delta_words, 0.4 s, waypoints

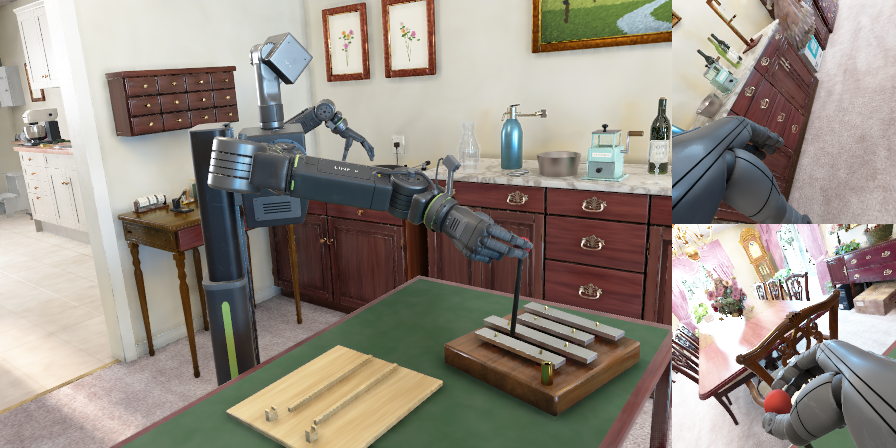R 265 273 842, 90 44 1, -2 7 -100, 20, tips 13 23 104, 20 56 105, 5 56 106, -9 36 49, -18 34 45. L 53 286 1952, 0 100 0, -100 0 -9, 81, tips 13 10 103, 18 -89 104, 3 -90 105, -11 -90 102, -24 -88 86. Base. Camera 568, -2 25 97, 100 7 0

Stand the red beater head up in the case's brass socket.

R right 47 down 11 away 11 tipnear 2 ccw 2 tipright 4 close 15t500506499i500497499m500496499r500500500l500500501 L right 1 away 1 B500500500
